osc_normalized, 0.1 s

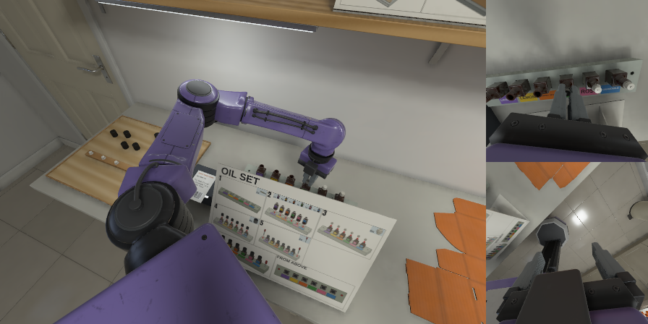R 307 -281 1242, 0 0 -100, 0 -100 0, 94. L 514 250 967, 1 0 -100, 18 -98 0, 11. Base. Head 53 50. Camera 93 60 1540, 39 51 -76, 80 -60 0

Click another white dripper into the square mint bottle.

[0.000, 0.000, 0.000, 0.000, 0.000, 0.000, -1.00, 0.001, 0.001, 0.018, 0.000, 0.000, 0.000, 1.00, 0.000, 0.000, 0.000, 0.000, 0.000]
